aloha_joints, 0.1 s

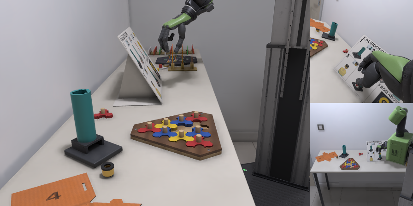R joints -27 51 128 -71 76, 379 -381 176, 16 -6 -98, 77 -62 17, 23, tips 15 28 125, 24 66 125, 7 66 125, -10 41 66. Torso joints 854. Base. Camera 1276 145 344, -77 -53 -35, -55 83 -4
[-0.469, 0.890, 2.239, -1.248, 1.331, 0.24, 0.015, 0.028, 0.125, 0.024, 0.066, 0.125, 0.007, 0.066, 0.125, -0.010, 0.041, 0.066, 0.854, 0.000, 0.000, 0.000]

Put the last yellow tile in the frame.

[-0.467, 0.890, 2.239, -1.250, 1.331, 0.24, 0.015, 0.027, 0.125, 0.024, 0.066, 0.125, 0.007, 0.066, 0.125, -0.010, 0.041, 0.066, 0.854, -0.001, 0.000, -0.123]
